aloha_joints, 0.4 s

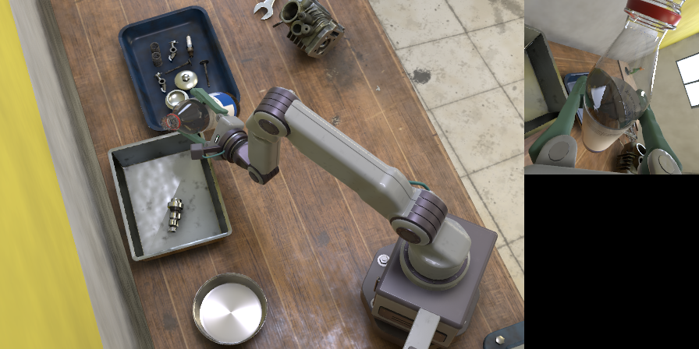R joints 5 61 116 16 -77 -47, 557 -106 191, 92 -35 -19, -11 -69 71, 69. Camera 1 622 1679, 22 -39 -89, -90 -43 -3
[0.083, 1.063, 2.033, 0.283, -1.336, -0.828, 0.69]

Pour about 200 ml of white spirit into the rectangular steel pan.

[0.100, 1.153, 1.986, 0.303, -1.425, -1.050, 0.66]
